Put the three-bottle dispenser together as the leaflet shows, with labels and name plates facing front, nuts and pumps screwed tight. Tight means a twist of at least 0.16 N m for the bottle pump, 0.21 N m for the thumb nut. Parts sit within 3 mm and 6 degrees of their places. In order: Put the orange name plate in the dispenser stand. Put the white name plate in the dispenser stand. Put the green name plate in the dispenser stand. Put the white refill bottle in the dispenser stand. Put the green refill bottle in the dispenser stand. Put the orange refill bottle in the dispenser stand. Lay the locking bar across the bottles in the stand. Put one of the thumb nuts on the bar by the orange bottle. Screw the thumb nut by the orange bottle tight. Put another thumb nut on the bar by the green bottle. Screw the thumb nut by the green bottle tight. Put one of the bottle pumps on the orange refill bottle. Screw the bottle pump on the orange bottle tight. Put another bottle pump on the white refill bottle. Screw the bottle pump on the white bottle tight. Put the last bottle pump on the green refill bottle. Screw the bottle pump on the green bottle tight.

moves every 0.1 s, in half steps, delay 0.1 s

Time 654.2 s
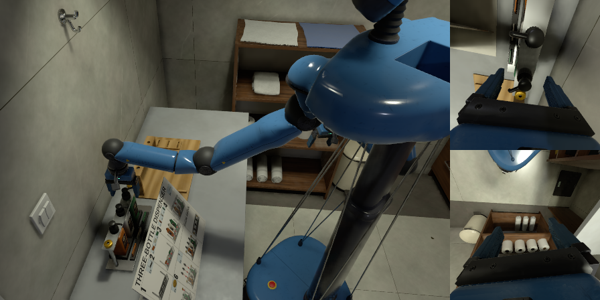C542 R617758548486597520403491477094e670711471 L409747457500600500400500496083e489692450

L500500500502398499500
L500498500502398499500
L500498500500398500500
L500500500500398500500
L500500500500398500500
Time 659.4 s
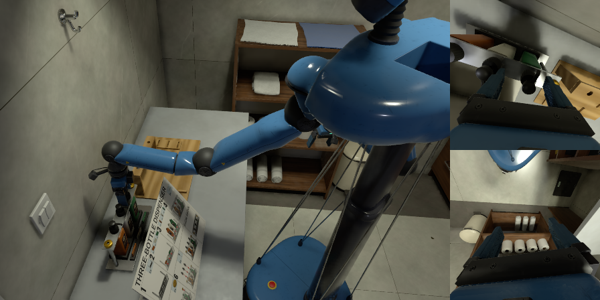C542 R617758547486597520403491477094e670711471 L409749455500600498490502599081e489693449

L502498504502418499500
L499500498502402499500
L498502496502398499500
L498500496500398500500
L500498500500398500500
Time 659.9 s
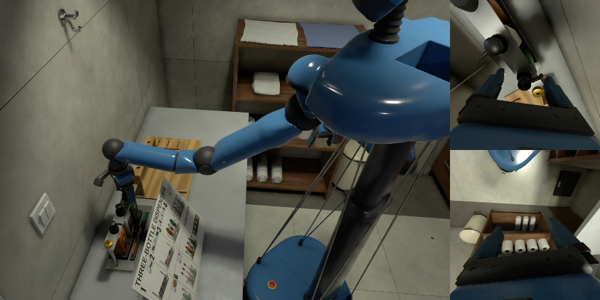C542 R617758548486597520403491478094e670711471 L409747458500600500434500575083e489692450

L503498501500398500500
L503500501500398500500
L501500502500398500500
L500500500500400500500
L499500498500398500500
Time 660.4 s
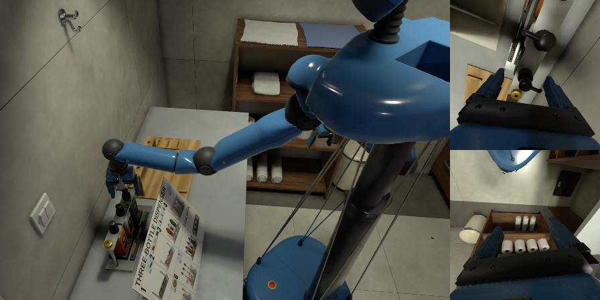C542 R617758548486597520403491477094e670711471 L409748457500600500403500477083e489693450

L499500498500398500500
L500498500500398500500
L501498502500398500500
L501500502500400500500
L500500500500400500500
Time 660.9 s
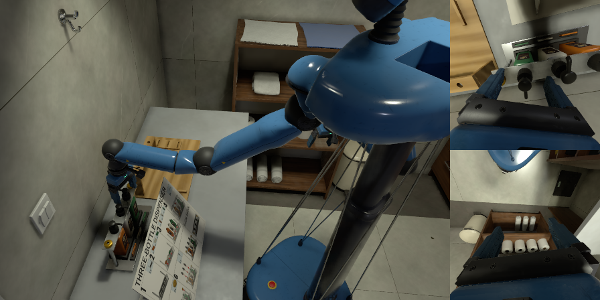C542 R617758548486597520403491477094e670711471 L409748457500600500465500406083e489692450

L500498500500398500500
L500500500500398500500
L500500500501398502500
L502500499501398502500
L502498499502398499500
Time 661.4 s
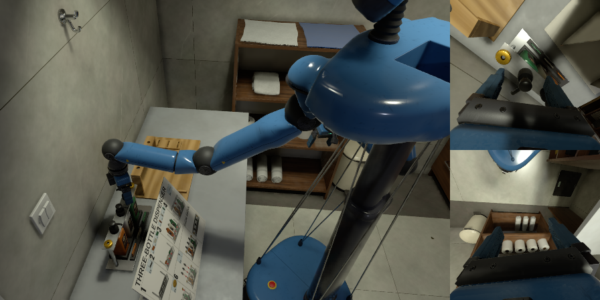C542 R617758548486597520403491477094e670711471 L409748457500600500558500418083e489693450

L500498500502398499500
L500500500500398500500
L500500500500398500500
L500498500500398500500
L500498500500398500500
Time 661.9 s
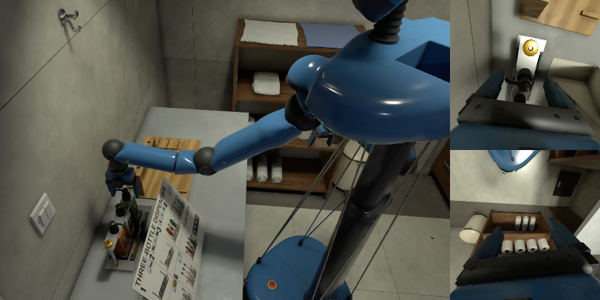C542 R617758548486597520403491477094e670711471 L409748457500600500600500503083e489693450

L500500500500398500500
L500502500500398500460
L500510500500400500500
L500518500500406500460
L500514500500442500500
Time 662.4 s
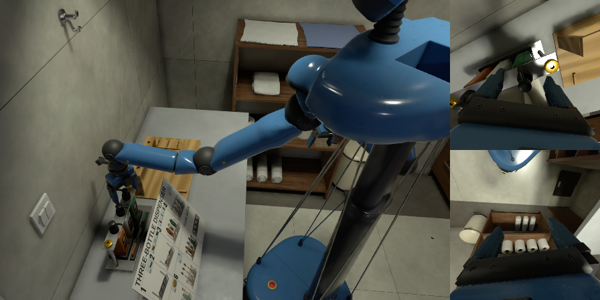C542 R617758548486597520403491477094e670711471 L409749457500600500554500584083e489692450

L500510500500480500500
L497510495497496499460
L495510494497500499465
hold
hold
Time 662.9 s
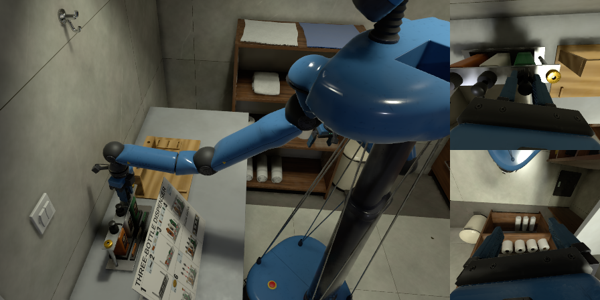C542 R617758548486597519403491477094e670711471 L409750457500600500530500596032e489693449

hold
hold
hold
hold
hold
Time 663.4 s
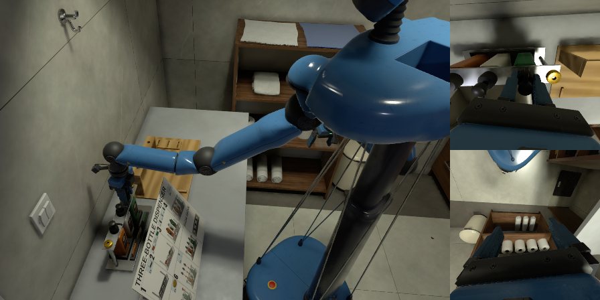C542 R617758548486597520403491477094e670711471 L409750457500600500530500595031e489693450

L500500500500542500500
L500500500500584500500
L500500500498596501500
L500500500498598501500
L500500500500598500500
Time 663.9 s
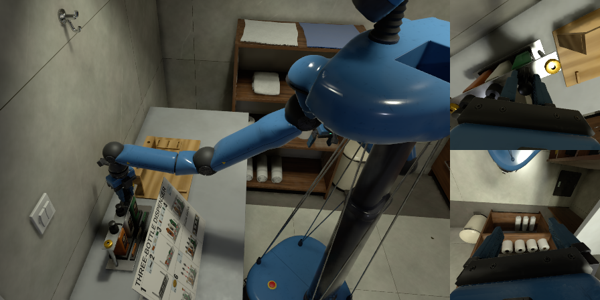C542 R617758548486597520403491477094e670711471 L409750457500600500565500576031e489693450

L499500498500598500500
L500500500500598500500
L500500500501598502500
L500500500501598502500
L500500500501596502500
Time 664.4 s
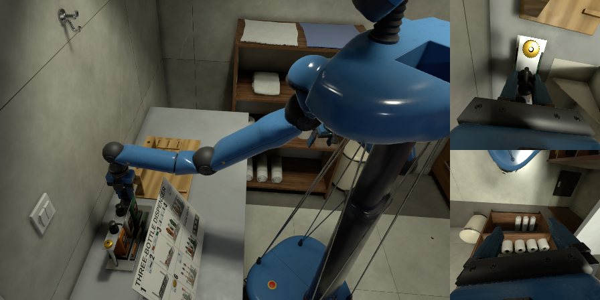C542 R617758548486597520403491477094e670711471 L409751457500600500598500482031e489692450

L498500501501596502500
L498500501501598502500
L500500500501598502500
L500500500501596502500
L499500503500578500500
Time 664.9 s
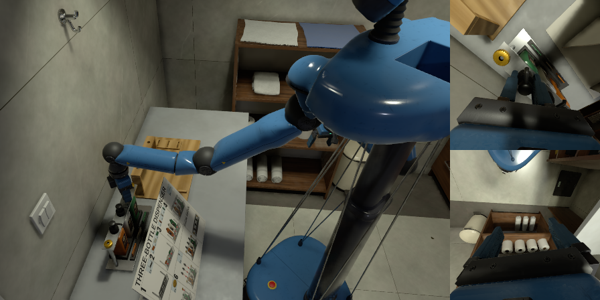C542 R617758548486597520403491477094e670711471 L409751457500600500545500411031e489693449

L499500503500560500500
L500500500501554502500
L500500500503552501500
L500500500502552499500
L500500500500552500500
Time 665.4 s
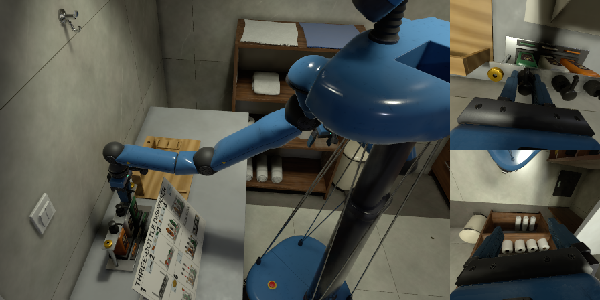C542 R617758548486597520403491477094e670711471 L409751457500600500490500401031e489693450

L502498499500552500500
L502498499500550500500
L500500500500532500500
hold
hold
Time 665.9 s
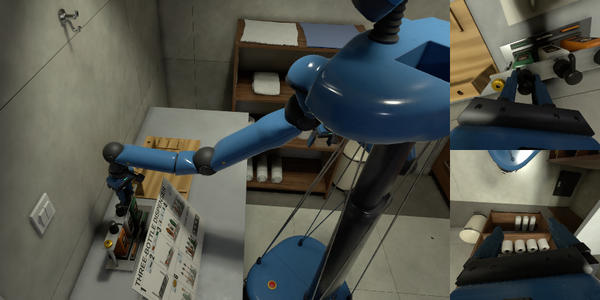C542 R617758548486597520403491477094e670711471 L409751457500600500447500415032e489692450

L502500499500502500500
hold
hold
L502500499500502500512
hold
hold
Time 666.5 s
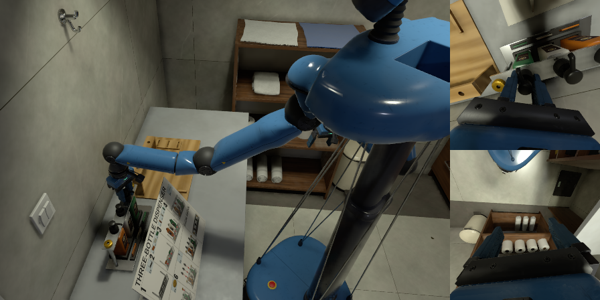C542 R617758548486597520403491477094e670711471 L409751457500600500446500416031e489693450

hold
hold
hold
L498498501500484500500
L498498501500452500500
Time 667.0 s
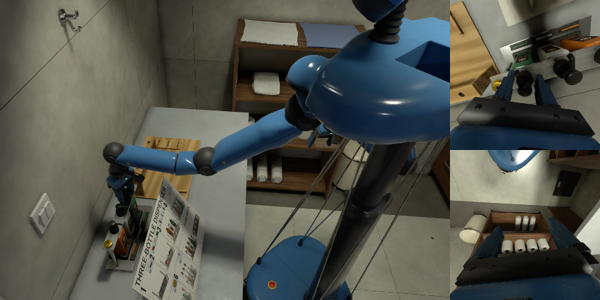C542 R617758548486597520403491477094e670711471 L409751457500600500447500415043e489693449

L500498500500432500500
L502500499500428500500
L502500499500426500500
L500500500500426500500
L500500500500444500500
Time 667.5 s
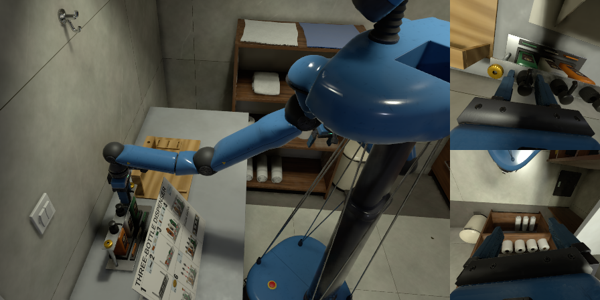C542 R617758548486597520403491477094e670711471 L409751457500600500509500400043e489693450

L500498500500474500500
hold
hold
L500500500500500500460
L500500500500500500460
L500500500500500500460
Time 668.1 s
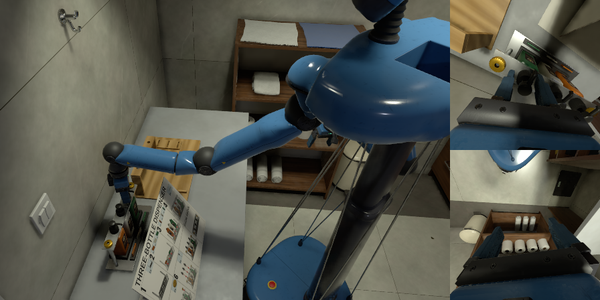C542 R617758548486597520403491477094e670711471 L409751457500600500528500404043e489693450

L500500500500500500462
hold
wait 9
L500502500500520500500
L500502500500540500500
L502500499500546500500
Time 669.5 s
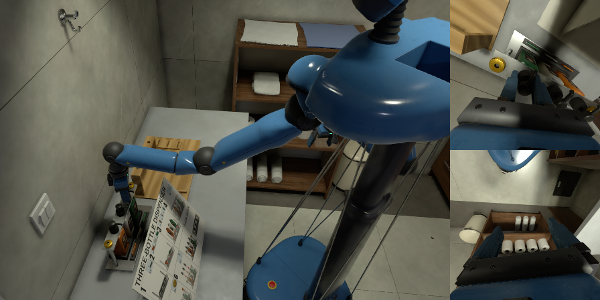C542 R617758548486597520403491477094e670711471 L409751457500600500522500402031e489692450

L502500499500548500500
L500500500500548500500
L500500500500548500500
L500500500500546500500
L500500500500544500500
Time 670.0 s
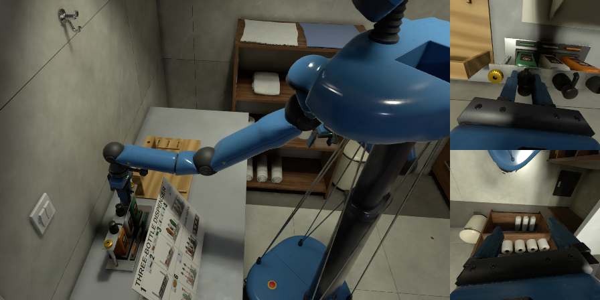C542 R617758548486597520403491477094e670711471 L409751457500600500479500402031e489693450

L500500500500528500500
hold
L500500500500504500500
hold
hold
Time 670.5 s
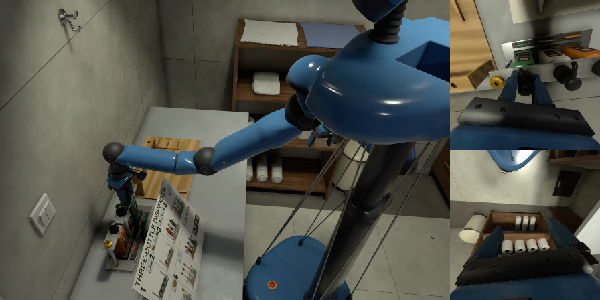C542 R617758548486597520403491477094e670711471 L409751457500600500460500408031e489693449

L500500500500494500500
L500500500500490500513
L500500500500492500500
hold
hold
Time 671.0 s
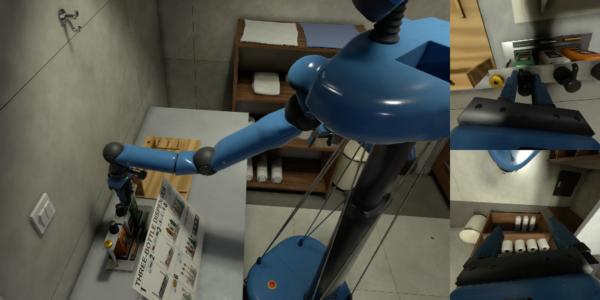C542 R617758548486597520403491477094e670711471 L409751457500600500465500406034e489693450

hold
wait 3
L500490500
L500478500
L503460501501500502500
L506450499501500506500
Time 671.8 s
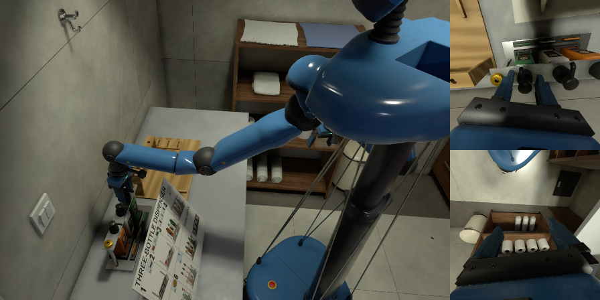C542 R617758548486597520403491477094e670711471 L409749457500600500465500406044e489693450

L510454498501500517500
L516466497503500525508
L522472499502500528500
L525472497503500530516
L531472496503500530500
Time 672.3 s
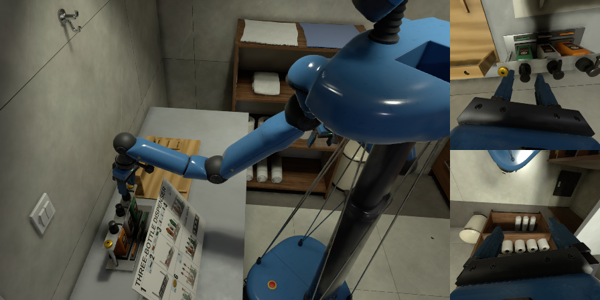C542 R617758548486597520403491477094e670711471 L413737457482598502465495406045e499703449

L538470496504500527500
L537474498502500523500
L531480496501500517500
L522486499501500511500
L513492499501500506500
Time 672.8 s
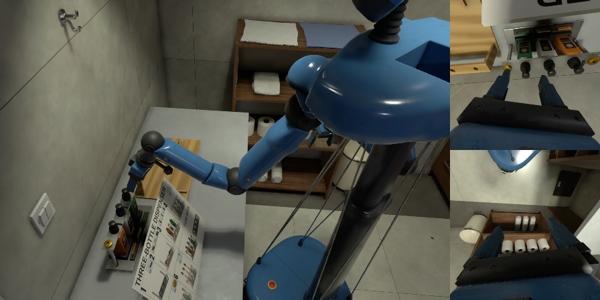C542 R617758548486597520403491477094e670711471 L422730456459591504467489406060e515715447

hold
hold
hold
hold
L502498499
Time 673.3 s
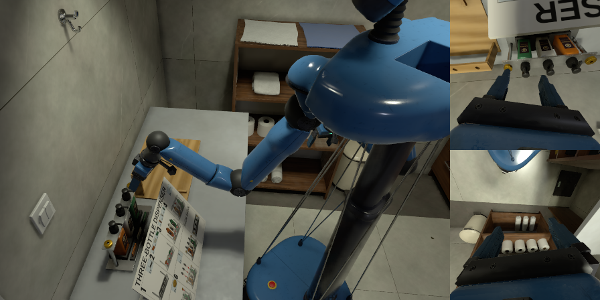C542 R617758548486597520403491477094e670711471 L423729456457590504467489406060e518716447

hold
hold
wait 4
L500500500501500502500
hold
hold
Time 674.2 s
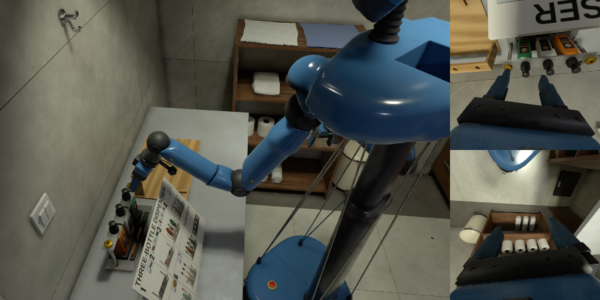C542 R617758548486597520403491477094e670711471 L424729456456590504467489406060e518716447

hold
hold
hold
hold
hold
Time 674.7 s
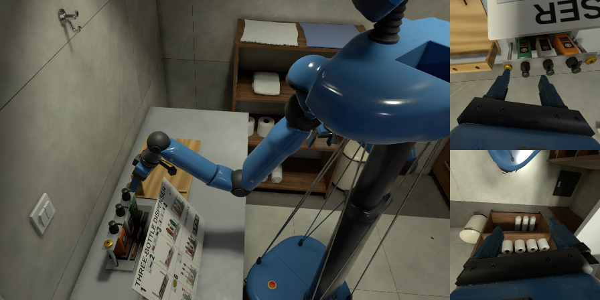C542 R617758548486597520403491477094e670711471 L423729456456590504467489406060e518716447

hold
hold
hold
hold
hold
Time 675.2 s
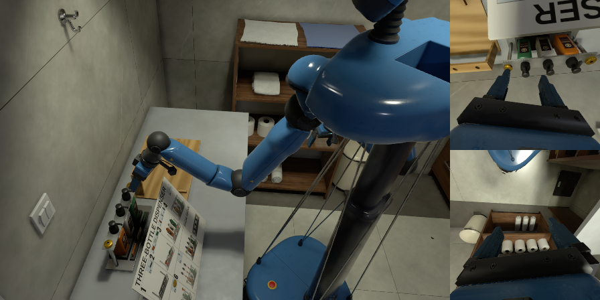C542 R617758548486597520403491477094e670711471 L424729456456590504467489406060e518716447

done
